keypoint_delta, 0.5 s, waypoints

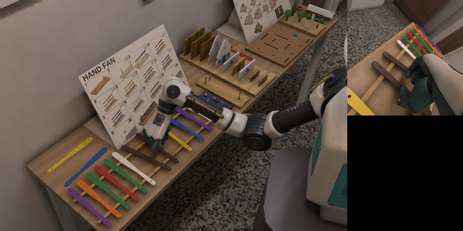R -49 1053 871, -4 100 -1, -51 -3 -86, 10, tips 17 29 107, 18 65 108, 6 43 74, -10 40 66, -21 39 59. Base. Camera 1866, 0 72 70, 100 0 0

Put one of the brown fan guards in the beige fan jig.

R456513461513500508507502501t500500500i500500500m500500500l499500500 B500500500
